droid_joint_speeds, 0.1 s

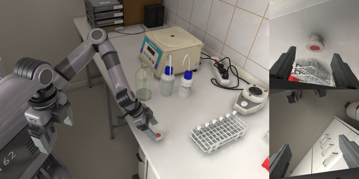R joints 138 1 -87 84 -42 97 -93, 275 47 314, 0 0 -100, 0 100 0, 94. L joints -36 123 22 122 -116 50 -96, 473 360 71, 55 15 -82, -26 97 0, 70. Torso joints 370. Camera 611 -214 778, -28 72 -64, 93 37 0

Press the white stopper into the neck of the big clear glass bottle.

[0.02, 0.01, 0.01, 0.03, 0.01, -0.01, 0.03, 0.00, -0.38, 0.10, 0.06, -0.25, -0.23, -0.21, 0.15, 0.25, 0.001]
